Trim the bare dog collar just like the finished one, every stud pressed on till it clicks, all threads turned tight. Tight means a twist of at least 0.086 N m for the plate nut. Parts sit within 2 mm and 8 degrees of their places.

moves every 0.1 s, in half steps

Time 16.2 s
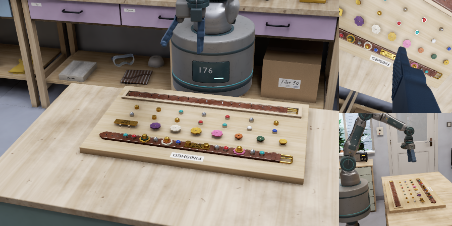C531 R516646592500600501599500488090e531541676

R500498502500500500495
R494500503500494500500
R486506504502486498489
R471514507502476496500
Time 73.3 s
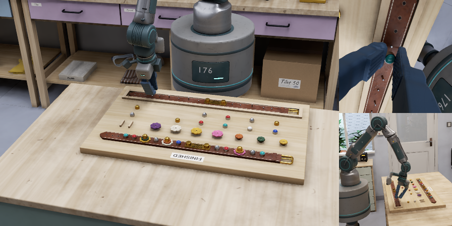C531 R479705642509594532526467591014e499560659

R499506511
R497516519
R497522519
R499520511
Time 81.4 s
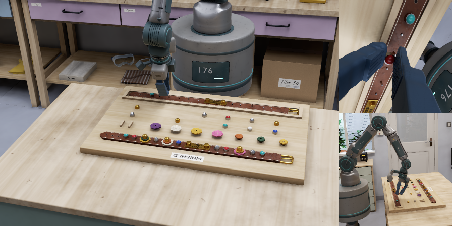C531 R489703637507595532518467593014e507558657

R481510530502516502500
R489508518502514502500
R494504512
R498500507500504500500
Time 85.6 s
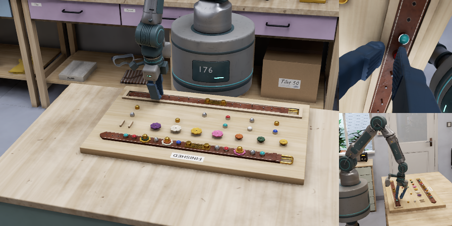C531 R484708639506597522527477594017e501559658

R503512503
R502494501
R505480496
R512468490498500501503
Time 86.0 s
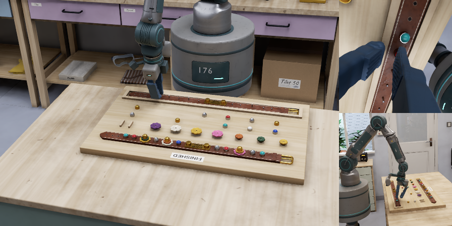C531 R484706638506597522527477594017e502558659

R522466475
R531472456498500501508
R543482436
R551490422498500501504
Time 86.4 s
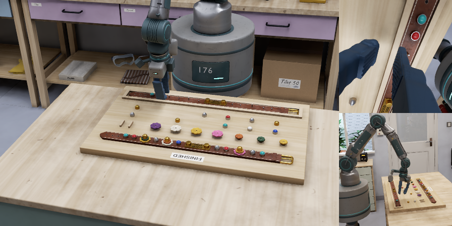C531 R491702628506597522527478594029e508556659

R558494411
R562496408500500500505
R561498406
R561498406498500499505
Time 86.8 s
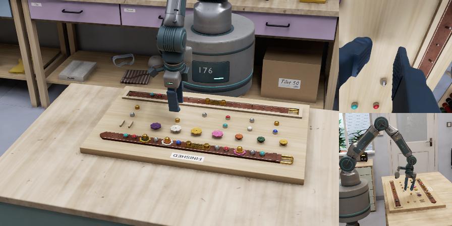C531 R502701609505597522527477594038e515561650

R561498406
R560498409
R554502417
R545504430
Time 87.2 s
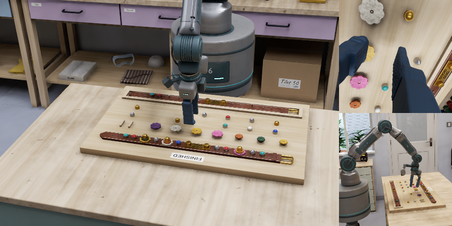C531 R513702591505598521527478594039e522568642

R534506449
R523508465496500499500
R515508479
R509506487
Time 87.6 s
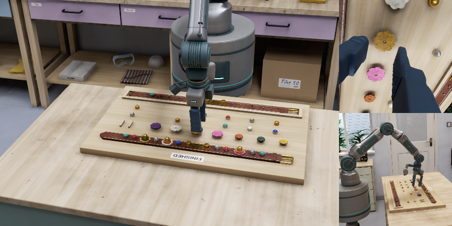C531 R518704584506598520527479594039e525572638

hold
R502500499
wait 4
R499498502
hold
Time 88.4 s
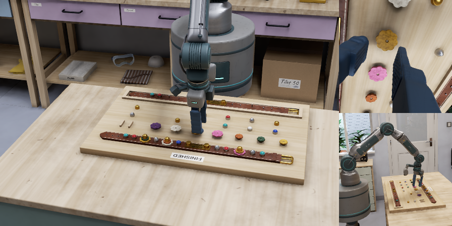C531 R518704584506598520527479594039e525573637

R499498502
hold
hold
R492508510
R486520518
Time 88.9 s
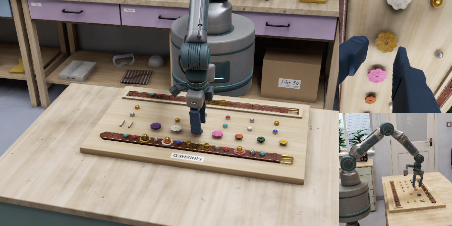C531 R517705585506598520527479594039e525573637

R484528519
R491526511
R497520503
R500514500
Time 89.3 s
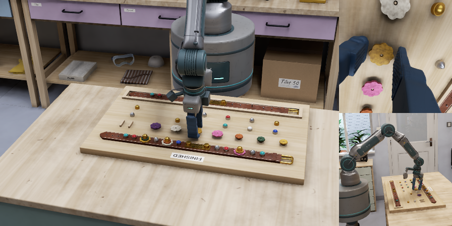C531 R515711586506598520527479594039e523575636

hold
hold
hold
R501498502500500500491
hold
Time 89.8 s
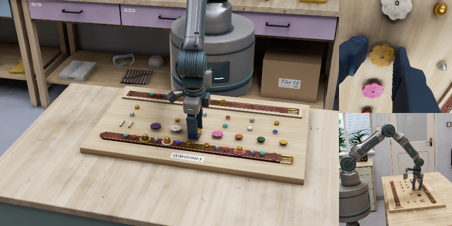C531 R515711586506598520527479594039e523576635

hold
R501496502
R501492502
R501486502
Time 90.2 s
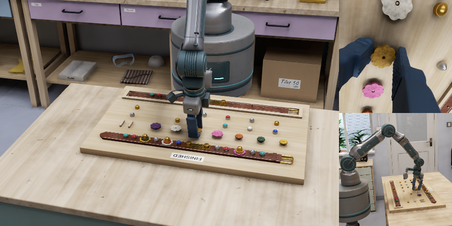C531 R515711586506598520527479594032e523576635

R499476504
R498468507
R496462516
R493464529
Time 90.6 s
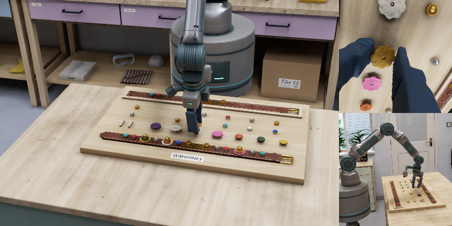C531 R515706587506598520527480594031e523572638

R487472549
R479480568
R473488582
R472494593
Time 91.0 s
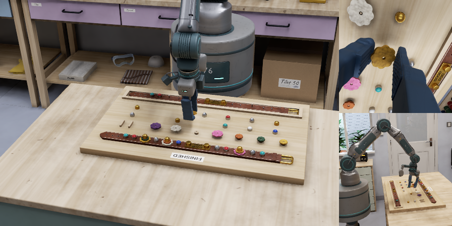C531 R511702599506598519527480594031e521564645

R469498600
R470498602
R469498600
R470498600
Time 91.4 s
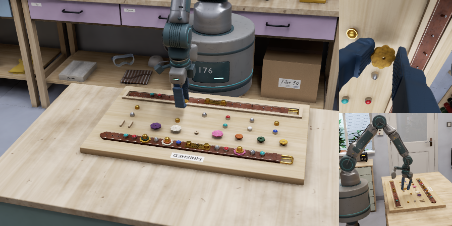C531 R505702619506598519527480594031e517557654

R472500595
R475502584
R481506566
R485508550
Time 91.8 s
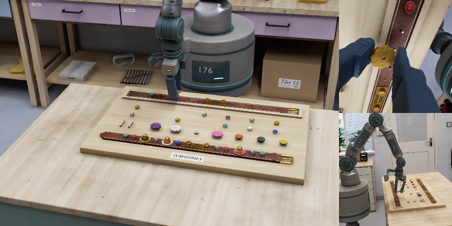C531 R500702636506598519527480594031e512553661

R491508534
R495506520
R499504511
hold
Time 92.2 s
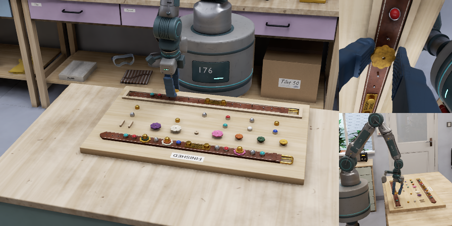C531 R498704640506598520527480594031e511553661

R501498504501500502500
hold
hold
hold
hold
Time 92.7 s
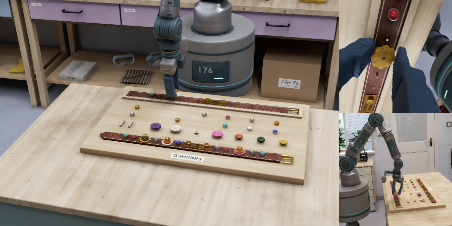C531 R498704640506598520527479594031e511553661

R486506510
R473514516
R475518515
R489516507
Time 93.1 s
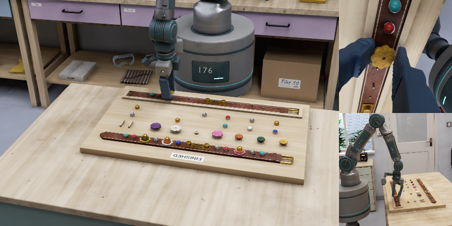C531 R494707643506598520527479594031e507555661

R499510502
R502506501
R502506501
R502506501
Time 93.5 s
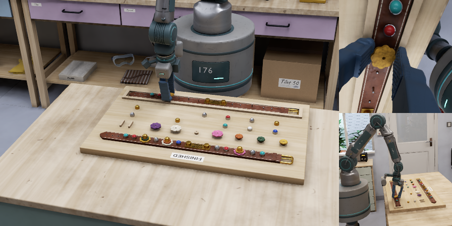C531 R494709643506598520527479594031e506557659

R501504502
hold
hold
hold
R502498501500500500508
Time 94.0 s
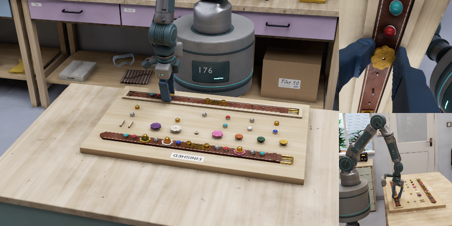C531 R494710643506598520527479594030e506557659

hold
hold
hold
hold
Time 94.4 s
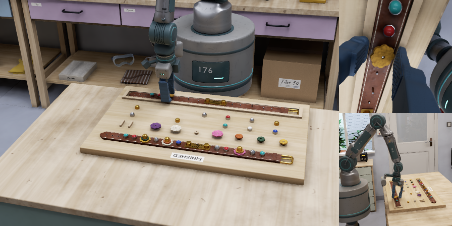C531 R494709643506598519527480594038e506557659

hold
R503502503
hold
hold
R503500503
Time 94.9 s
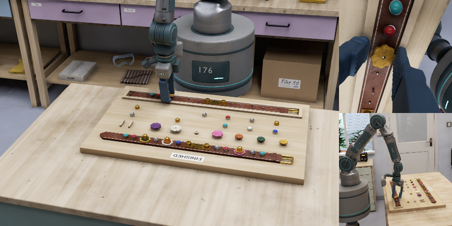C531 R494709643505598519527480594038e506557659

R504496505
R504488505
R504484505
hold
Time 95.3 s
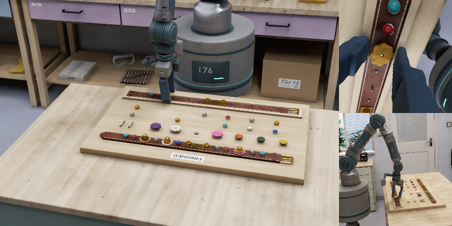C531 R494708643506598520527480594038e507556660

hold
hold
hold
hold
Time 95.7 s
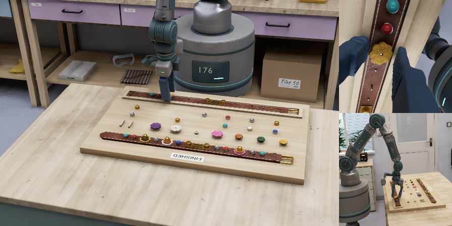C531 R494708643506598520527479594038e507555660

R501490502
R503484503
R504482507
R505486511
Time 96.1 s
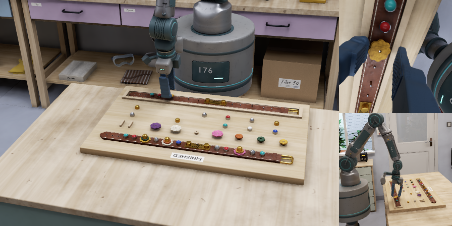C531 R494705644506598520527479594038e508554662

R504492515
R505498517
R506504513
R504508505
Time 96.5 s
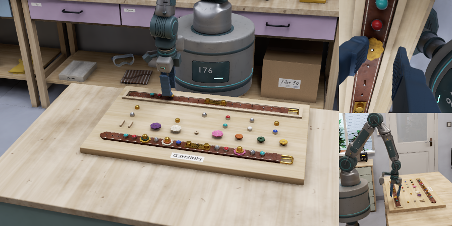C531 R495705646506598520527479594038e508553663

R502510501
hold
R499496498
R499486496
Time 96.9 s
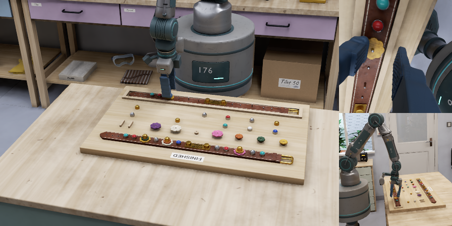C531 R495706646506598520527479594038e507554662

R501486496
hold
hold
hold
R508488498
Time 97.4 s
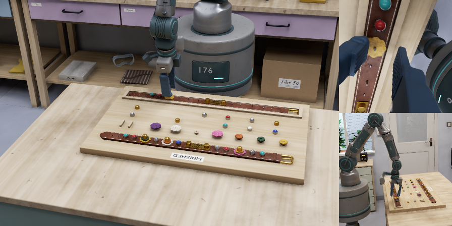C531 R495705645506598520527479594038e508553663

R514480490500500500490
R529476476
R541482460
R557486443502500499500
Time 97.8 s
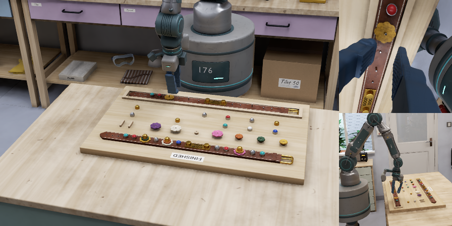C531 R501701639505598520527479594028e513552663

R567492428
R578496421501500498500
R583498417501500498500
R584498415501500498500
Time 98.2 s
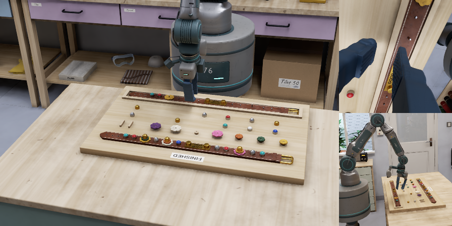C531 R516701623506597522527477594028e522554656

R583498415
R583498415501500498500
R583498415
R582498413
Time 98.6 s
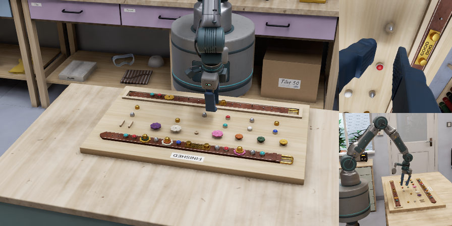C531 R532701605506597524526476593028e532560647

R580498414499500498500
R581498416501500498500
R581498416
R580498414501502498500
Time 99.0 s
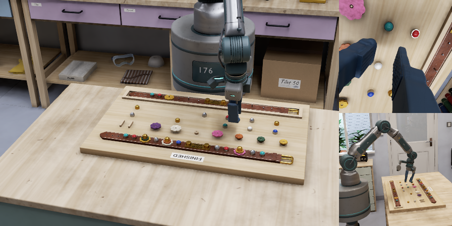C531 R548701588506597525526474593028e540569639

R579498417
R571502427501500498500
R560506438
R543512453
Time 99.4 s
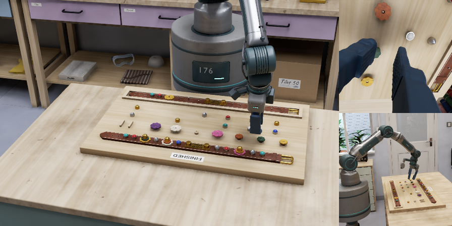C531 R562702573507596527526472592028e548580632

R530512467499500498500
R518510481
R510508489
R503504495
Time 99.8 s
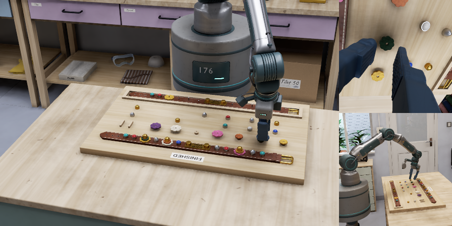C531 R566704569507596527526472592028e551586629

R500500500
hold
hold
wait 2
R497496503
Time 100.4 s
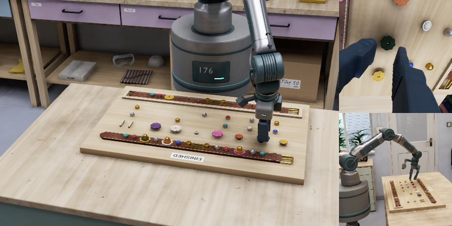C531 R566704569508596527526472592028e551586629

R497496503502500499500
hold
hold
hold
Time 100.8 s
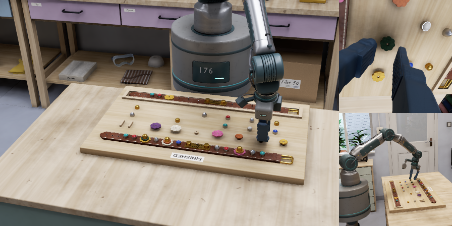C531 R566704569508596528526471592028e550587628

R492508508
R487518514498502501500
R487526514
R492524510
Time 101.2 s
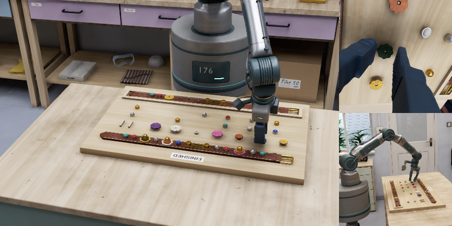C531 R564708571508596527527472592028e550587628

R497522505
R499514502
R498506501
hold
